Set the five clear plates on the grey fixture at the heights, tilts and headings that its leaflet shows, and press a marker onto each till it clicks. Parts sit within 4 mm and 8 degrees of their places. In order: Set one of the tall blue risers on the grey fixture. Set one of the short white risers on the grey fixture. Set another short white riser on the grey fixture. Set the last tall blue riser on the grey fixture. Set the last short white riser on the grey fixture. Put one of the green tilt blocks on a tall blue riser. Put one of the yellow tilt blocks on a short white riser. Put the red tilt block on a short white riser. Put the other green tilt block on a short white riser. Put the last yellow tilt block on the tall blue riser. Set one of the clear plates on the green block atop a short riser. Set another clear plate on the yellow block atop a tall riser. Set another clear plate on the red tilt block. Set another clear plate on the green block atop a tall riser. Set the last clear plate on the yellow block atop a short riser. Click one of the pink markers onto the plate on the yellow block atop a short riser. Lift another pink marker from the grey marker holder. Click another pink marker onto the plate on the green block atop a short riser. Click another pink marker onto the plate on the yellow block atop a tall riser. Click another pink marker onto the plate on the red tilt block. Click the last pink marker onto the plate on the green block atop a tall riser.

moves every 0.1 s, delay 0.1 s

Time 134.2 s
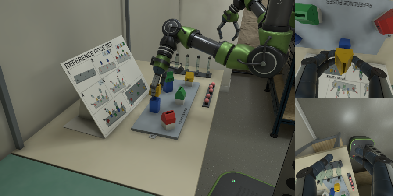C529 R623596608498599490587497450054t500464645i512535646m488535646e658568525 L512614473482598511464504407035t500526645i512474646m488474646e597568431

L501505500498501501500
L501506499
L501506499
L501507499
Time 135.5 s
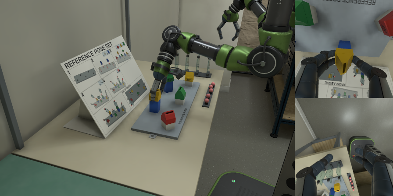C529 R623596608498599490587497450054t500464645i512535646m488535646e658568525 L512620473481598509464501407037t500527645i512473646m488473647e597568431

Lt500499500i500500501m500500501
Lt500502500i500498500m500498500
Lt500503500i500497500m500497500
Lt500503500i500497500m500497500
hold
Lt500502500m500498500
Lt500502500
L500493499t500506500i500495500m500495500
L500482499
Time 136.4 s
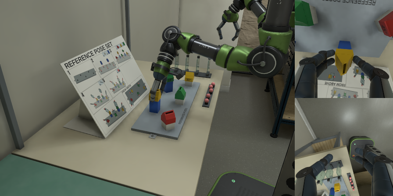C529 R623596608498599490587497450054t500464645i512535646m488535646e658568525 L512620473481598508464501407044t500531645i512470647m488470647e597568431

L501470502500502500500
L502460508498507501500
L506458521496514501500t500491500i500509500m500509500
L511461539495521500500t500488500i500512500m500512500
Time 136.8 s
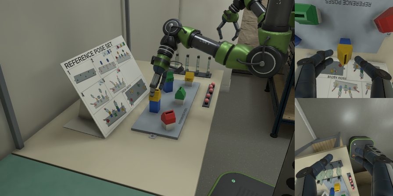C529 R623596608498599490587497450054t500464645i512535646m488535646e658568525 L512612474481598509461500408053t500536645i512466646m488466647e596568431

L515469555495526499500t500488500i500512500m500512500
L518478566496528499500t500492500
L520486571497528499500t500492498i500506498m500506498
L522491574498527498500t500498500i500503500m500503500
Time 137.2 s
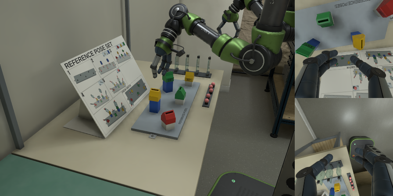C529 R623596608498599490587497450054t500464645i512535646m488535646e658568525 L516601490483598508438495422029t500523645i512478647m488478647e592568436

L522494575499526498500t500494499i500505499m500505499
L523496575499526498500t500485494i500512496m500513496
L523498575499526498500t500500501i500500501m500501500
L523499575499525498500t500492497i500507498m500507498
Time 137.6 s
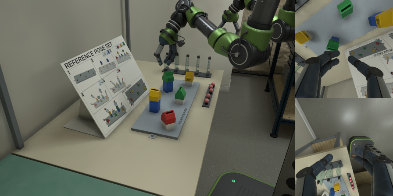C529 R623596608498599490587497450054t500464645i512535646m488535646e658568525 L524599515487599509417494445015t500515643i512484645m488484645e587567447

L523500576500525497500t500508504i500496503m500495503
L523501575500525497500t500505502
L523501575500525498500
L523502574500525498500
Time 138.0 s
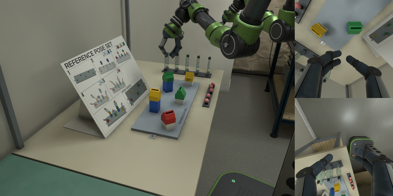C529 R623596608498599490587497450054t500464645i512535646m488535646e658568525 L532599541493599510404496471014t500516644i512485646m488485646e583563462

L523504573500526498500i500499500m500499500
L523506572499526498500
L522510569499527498500
L520514564500526499500
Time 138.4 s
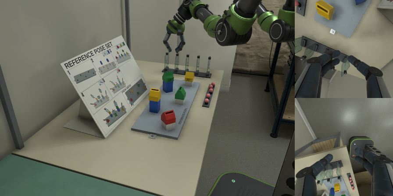C529 R623596608498599490587497450054t500464645i512535646m488535646e658568525 L542601569499600509400498505019t500518645i512483647m488483647e582553482

L517518552500524499500
L513519537500520499500
L508515521500514499500
L503509509
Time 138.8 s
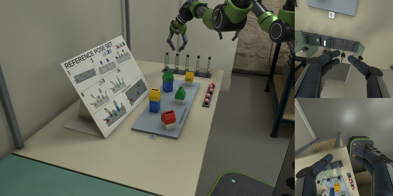C529 R623597608498599490587497450054t500464645i512535646m488535646e658568525 L547606585502600507404499529019t500518645i512483647m488483647e582547491

hold
hold
hold
hold
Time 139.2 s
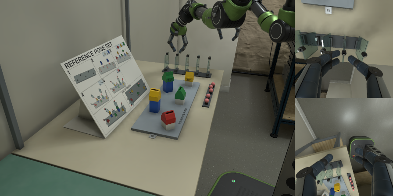C529 R623596608498599490587497450054t500464645i512535646m488535646e658568525 L548608588503600507406500535019t500518645i512483647m488483647e581545493

hold
hold
L499499497
hold
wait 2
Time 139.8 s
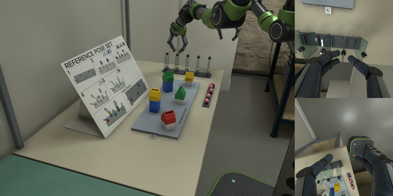C529 R623597608498599490587497450054t500464645i512535646m488535646e658568525 L548608588503600508406500535019t500518645i512483647m488483647e581546493

hold
L500512498
L500524498501501500500
L500531498
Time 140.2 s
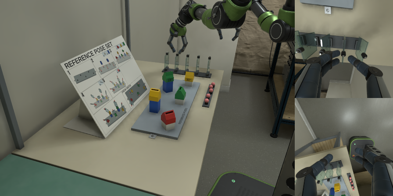C529 R623596608498599490587497450054t500464645i512535646m488535646e658568525 L548612588503600508406500535019t500519645i512483647m488483647e581545493

L501530498
L501520498
L501510498
hold
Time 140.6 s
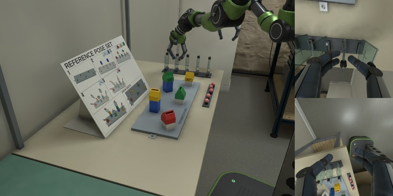C529 R623597608498599490587497450054t500464645i512535646m488535646e658568525 L548620588503600508407500536019t500519645i512483647m488483647e581544494

Lt500497500i500504500m500504500
Lt500496500i500505500m500505500
Lt500496500i500505500m500505500
Lt500496500i500505500m500505500
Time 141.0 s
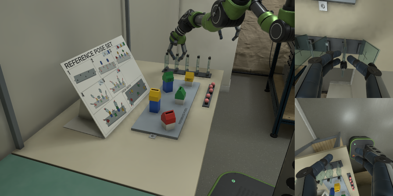C529 R623596608498599490587497450054t500464645i512535646m488535646e658568525 L548620587503600508407500536013t500516645i512486647m488486647e581545494

Lt500496500i500505500m500505500
Lt500496500i500505500m500505500
Lt500496500i500506500m500505500
Lt500496501i500505500m500505500
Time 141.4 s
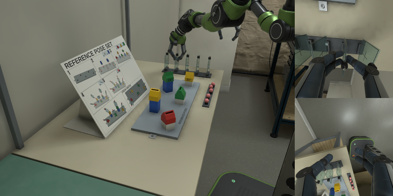C529 R623597608498599490587497450054t500464645i512535646m488535646e658568525 L548620587503600508407500536004t500512645i512491647m488491647e581545494

Lt500490495i500509496m500508496
Lt500479488i500517491m500517491
Lt500470479i500524485m500523485
L500499499t500472481i500523486m500522487
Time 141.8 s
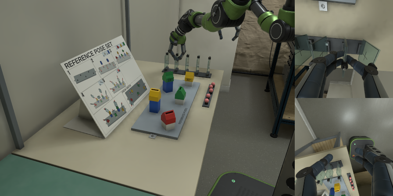C529 R623597608498599490587497450054t500464645i512535646m488535646e658568525 L548620587503600508407500536000t500509645i512493647m488493646e581545494

Lt500472482i500524486m500524487
Lt500473483
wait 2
L500489499
L499479498
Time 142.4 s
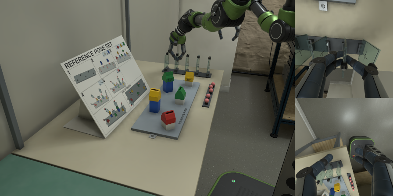C529 R623596608498599490587497450054t500464645i512535646m488535646e658568525 L548620587503600508407500536000t500509644i512493646m488493646e581544494

L497469491500499500500
L496465481
L496465464499498501500
L498466450499498502500
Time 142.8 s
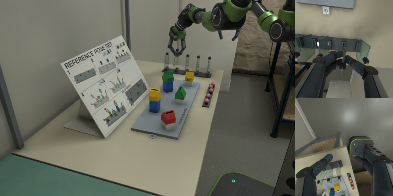C529 R623597608498599490587497450054t500464645i512535646m488535646e658568525 L547612586503600508406500535000t500508644i512493646m488493646e581548490

L500470437499499503500
L503474429498499503500
L504479423498499503500
L505483421497499504500
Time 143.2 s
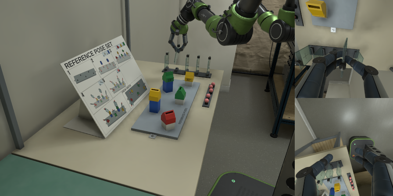C529 R623596608498599490587497450054t500464645i512535646m488535646e658568525 L546601567500600508406497533000t500508644i512493646m488493646e584558474

L505486419497500504500
L506488418497500504500
L506489417497500504500
L505491416496499504500
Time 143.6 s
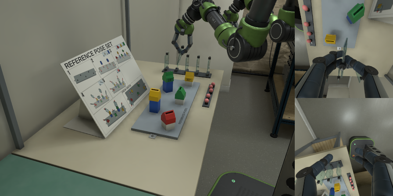C529 R623597608498599490587497450054t500464645i512535646m488535646e658568525 L547596541495600506406494533000t500508644i512493646m488493646e589566452

L503493416496500505500
L502496416496500506500
L500502419496500506500
L498507424496500506500
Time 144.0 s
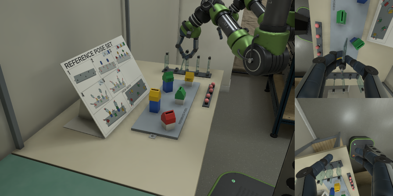C529 R623596608498599490587497450054t500464645i512535646m488535646e658568525 L548593510489599502406489533000t500508644i512493646m488493646e598567422

L496513440496500506500
L496516457496500505500
L497513477
hold
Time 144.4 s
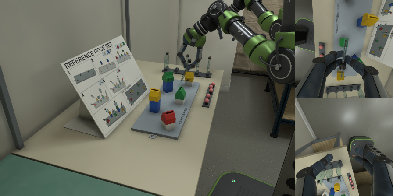C529 R623596608498599490587497450054t500464645i512535646m488535646e658568525 L546597491483599499407485534000t500508644i512493646m488493646e604564409

L500503497
hold
hold
hold
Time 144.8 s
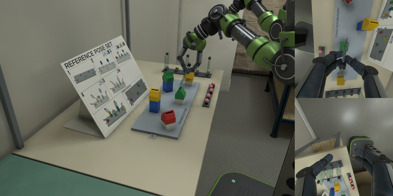C529 R623596608498599490587497450054t500464645i512535646m488535646e658568525 L545599489482598497407484534000t500508644i512493646m488493646e606564407

hold
Lt500474484i500525486m500525486
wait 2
L501501500500500499500
L501503500
L501505501500500499500
L500505501500500499500
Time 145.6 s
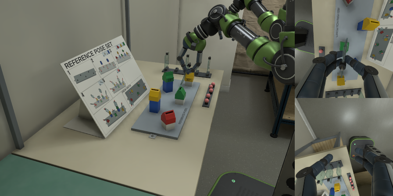C529 R623596608498599490587497450054t500464645i512535646m488535646e658568525 L546599489483598497407485534000t500508644i512493646m488493646e606564407

L500505502
L500504502
L500504502502500499500
L500503500504501499500
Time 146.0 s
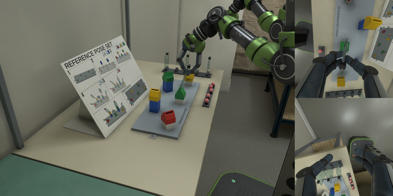C529 R623596608498599490587497450054t500464645i512535646m488535646e658568525 L545601490484599497407486534000t500508644i512493646m488493646e605564408

L499503496508502497500
L497503491512503496500
L496504490512503496500
L497505492510502498500
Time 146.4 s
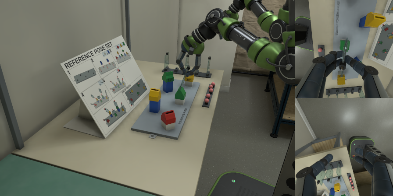C529 R623596608498599490587497450054t500464645i512535646m488535646e658568525 L545603489488599507407486535000t500508644i512493646m488493646e611562405

L497507495506502499500
L498508497
L498506499
L499503499500500500500
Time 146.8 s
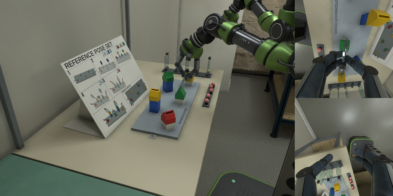C529 R623596608498599490587497450054t500464645i512535646m488535646e658568525 L544605488490599513408485535000t500508644i512493646m488493646e615561404

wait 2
Lt500486494i500514494m500513494
Lt500500501i500501500m500501500
Lt500502500i500499500m500499500
Lt500502500i500497500m500497500
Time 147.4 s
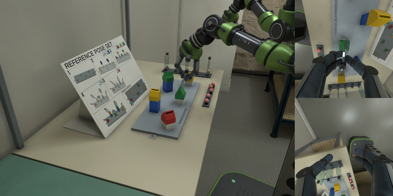C529 R623596608498599490587497450054t500464645i512535646m488535646e658568525 L544605488490599514408485535001t500510645i512492647m488492647e615561404

Lt500503499i500497499m500497499
Lt500508500i500490500m500490500
Lt500511501i500490500m500490500
Lt500507501i500492500m500492500
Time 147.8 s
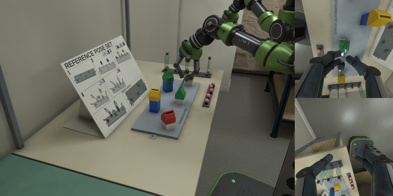C529 R623596608498599490587497450054t500464645i512535646m488535646e658568525 L543606488490599513408485535012t500515644i512486646m488486646e615561404

hold
Lm500499500
L502493499
L505482498
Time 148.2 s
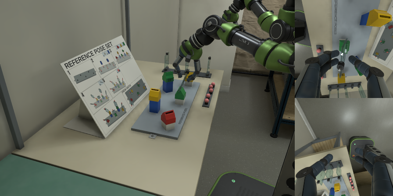C529 R623596608498599490587497450054t500464645i512535646m488535646e658568525 L543606488490599513408485535023t500520645i512481646m488481646e615561404

L508470499
L511462502500500499500
L510460516502500497500t500499500i500501500m500501500
L507464537504500495500t500493498i500506499m500505499
